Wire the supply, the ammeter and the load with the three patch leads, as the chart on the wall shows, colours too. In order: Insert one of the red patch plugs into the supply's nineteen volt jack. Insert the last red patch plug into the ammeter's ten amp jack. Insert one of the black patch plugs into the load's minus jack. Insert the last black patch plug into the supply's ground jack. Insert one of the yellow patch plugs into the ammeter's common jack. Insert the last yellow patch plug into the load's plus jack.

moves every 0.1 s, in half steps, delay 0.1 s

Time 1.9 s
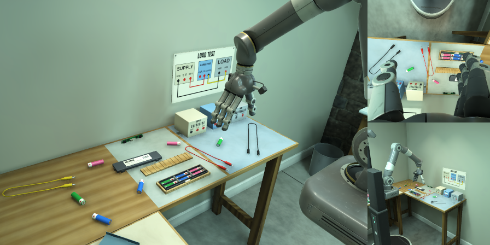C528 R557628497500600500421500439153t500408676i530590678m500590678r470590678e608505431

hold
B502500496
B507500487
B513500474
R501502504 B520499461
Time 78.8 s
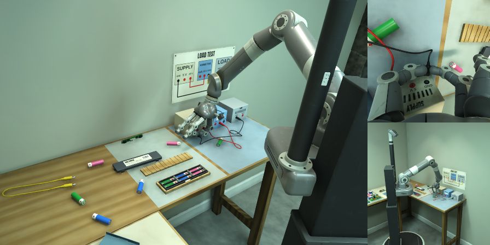C528 R527686555473594480425466443004t500484658i530610668m500512661r470609669e600549528

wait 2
R497502505
R493506509
R493506511
R493502511
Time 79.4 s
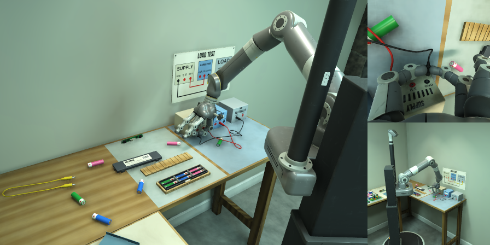C528 R526686556473594480425466444004t500484658i530610668m500512661r470609669e599550529

R495500507
R495500505
R495500505
R497498505
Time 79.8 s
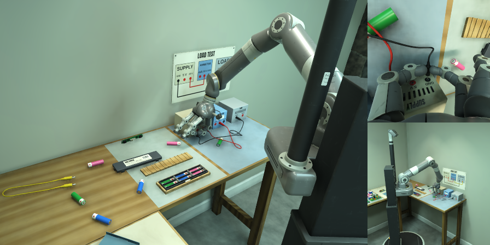C528 R525687558473594480425466444004t500484658i530610668m500512661r470609669e598551529

hold
hold
hold
Rt500508496i500502499m500488494r500502498
Rt500515491i500500501m500477485r500500499
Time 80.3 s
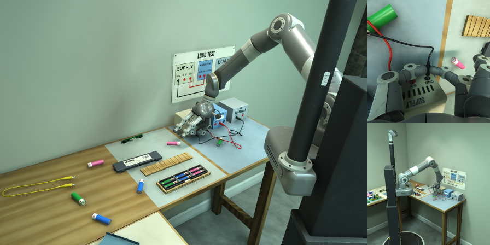C528 R525687559473594480425466444004t500484658i530610668m500512661r470609669e598551529

R498500502t500522485i500495503m500467474r500496502
R497500505t500523484i500492505m500466473r500493504
R497500506t500524483i500494504m500465472
R497500506i500493504r500493504
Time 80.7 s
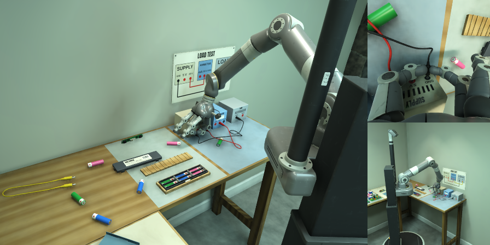C528 R524687559473594480425466444004t500485659i530606671m500511661r470607670e598552529

Rr500493504
R497500505i500496502r500494504
R497500505t500523482i500497501r500494503
R497498506i500497501
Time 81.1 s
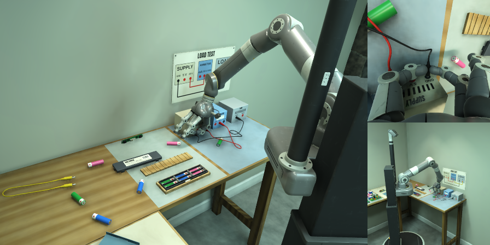C528 R524687560473594480425466444004t500485659i530600674m500512661r470598675e597552529

R495498509
R493498511i500496501
R492498513
R492498515
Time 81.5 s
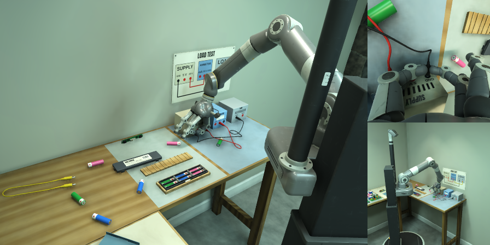C528 R523687560473594479425466444004t500485659i530597675m500511661r470595676e597553530

R490496518
R492496515
R494496515
hold
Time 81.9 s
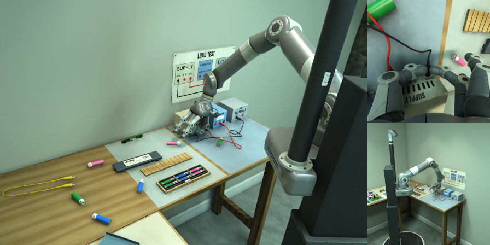C528 R523687561473594479425466444003t500485659i530594676m500511661r470595676e596554530

R492496515
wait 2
R497498508t500521485i500499501m500468476r500498501
R498498502t500515490i500498501m500477484
R500498502t500505497i500499500m500491496r500499500
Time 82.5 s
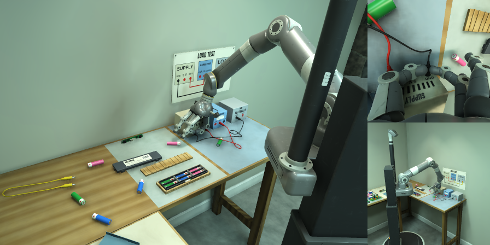C528 R523687561473594479425466444003t500485659i530594676m500511661r470594676e596554530

Rt500499500i500501499m500501500r500501500
Rt500498500m500502500
Rt500496500m500504500
R500500500t500495500m500505500
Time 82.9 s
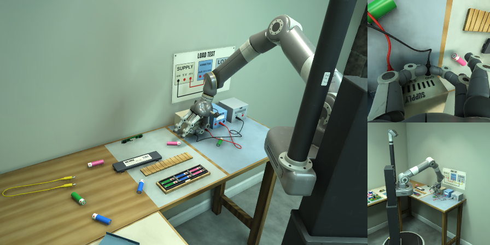C528 R523686561473594480425466444005t500484659i530594676m500512661r470595676e597553530

Rt500497499i500512494m500505499r500514492
Ri500522488m500503499r500517491
Rt500500499i500519489m500501499r500519489
Ri500518488r500516489
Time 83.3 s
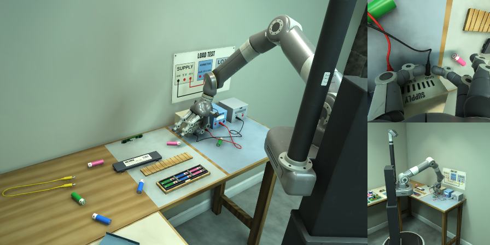C528 R523686561473594480425466444013t500480659i530604671m500517660r470605671e597553530

Rt500501500i500512491r500511491
Rr500509492
Rt500501500i500505496r500506495
hold
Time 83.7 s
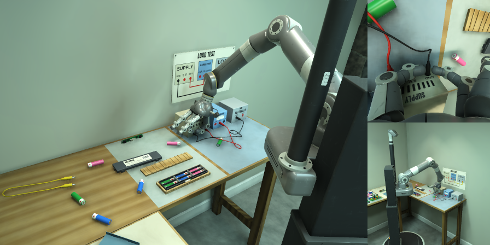C528 R523686561473594480425466444013t500481658i530623658m500517660r470622659e597553530

hold
R508484499
R518468499500504500500t500499500m500501500
R528458500502512498500
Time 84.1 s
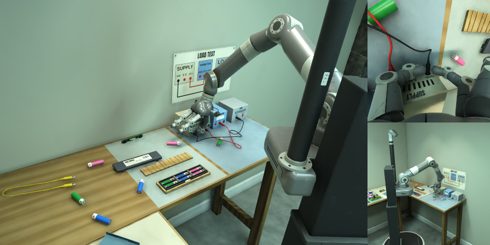C528 R523685561473594480425466444013t500481658i530625657m500517660r470625657e597552529

R534454499502522498500
R544450498501534496500
R554450498503544492500e511426450
R559452500503548492500e502428443
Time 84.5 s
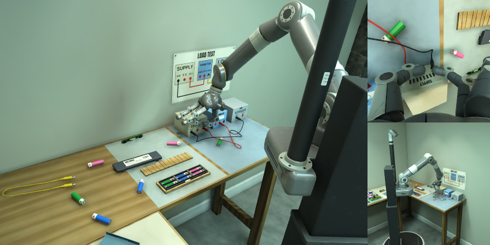C528 R533674561472595487413469461014t500480658i530625657m500518660r470625657e602540524

R556456498503548492500e502436443
R559458500501550490500
R559458500501550490500
R557458500499548490500
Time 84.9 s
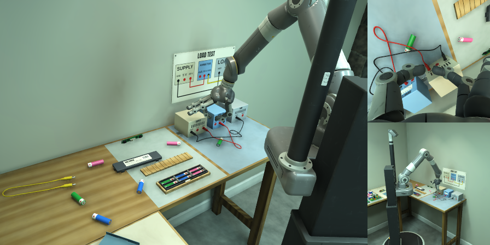C528 R546664561476597499403476497014t500480658i530625657m500518660r470625657e603525511

R559460500499548490500
R559460500498548488500
R557458500497548490500
R555458502495546491500
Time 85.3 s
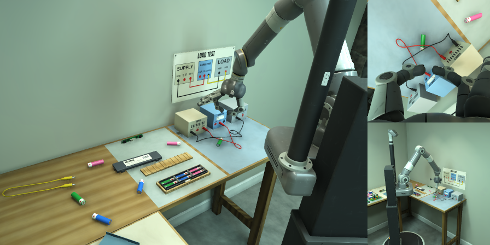C528 R559655561484598506407483534014t500480658i530625657m500518660r470625657e603516499

R553462503495542491500
R541470502497534492500
R528478500497524494500
R514488500497512496500
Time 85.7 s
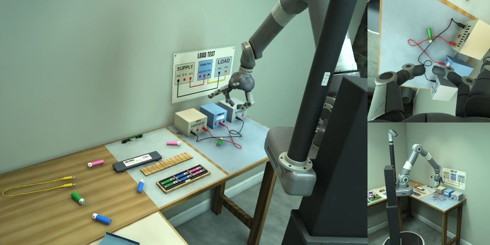C528 R569647562491599507421488560014t500480658i530625657m500518660r470625657e603511490

hold
hold
hold
hold
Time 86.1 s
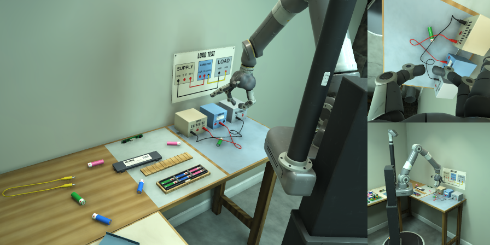C528 R571646562492599506423490563014t500480658i530625657m500518660r470625657e603510489

B501500504
B502500511
B503500519
B505500527
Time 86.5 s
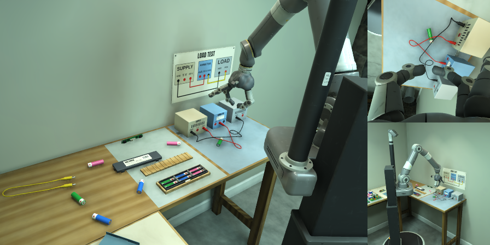C528 R569646561492599506422490562014t500480658i530625657m500518660r470625657e602510490

B506500534
R498500500 B507500541
B509500547
B510500553
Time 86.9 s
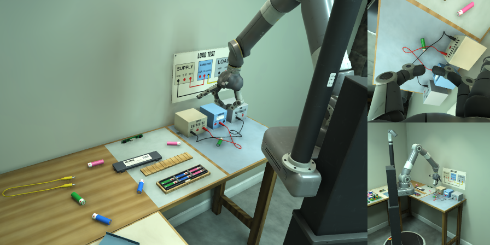C528 R553646557491599505415490552014t500480658i530625657m500518660r470625657e596510490

B511501559
B512501564
R498500498 B513501568
B513501572
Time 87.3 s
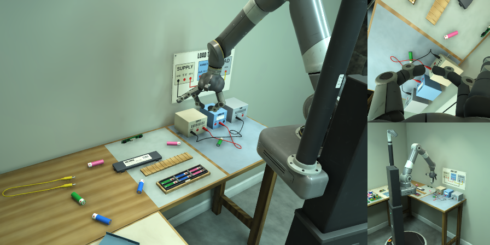C528 R533646548491599504408490537014t500480658i530625657m500518660r470625657e585510489

B513501575
B514501577
B515501580
R500500500 B515501581
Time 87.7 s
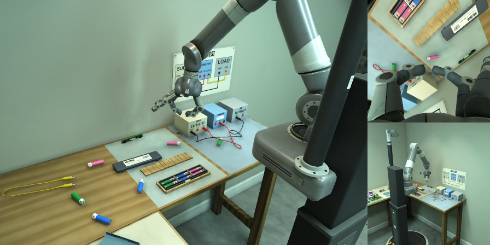C528 R504646527490599501401490512014t500480658i530625657m500518660r470625657e572510484

B515501581
B515501580
B514501579
B514501577
